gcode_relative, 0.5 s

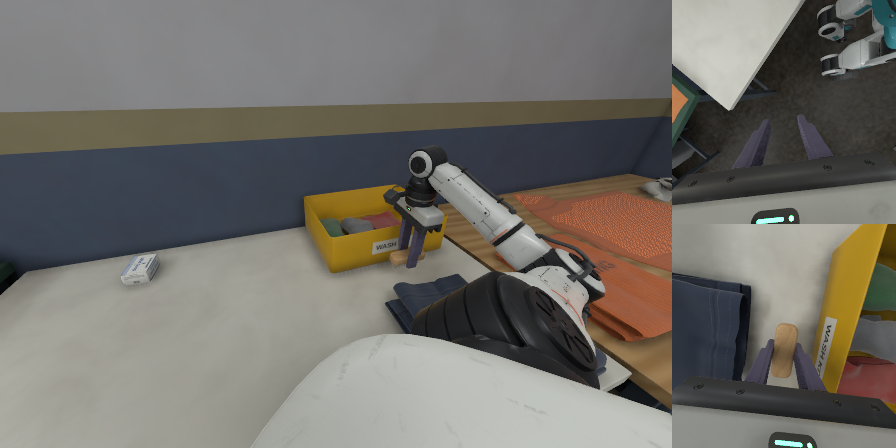R 157 -652 64, 4 -5 -100, 67 -74 6, 36. L 365 315 221, 15 -10 -98, -99 -1 -15, 51. Base. Head -66 29. Camera 107 -83 459, 36 -80 -48, -91 -41 0

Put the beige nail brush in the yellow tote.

T1 G91 G1 X-1.7 Y-21.1 Z74.7 A-8.2 B-6.9 C0.6 S32.7
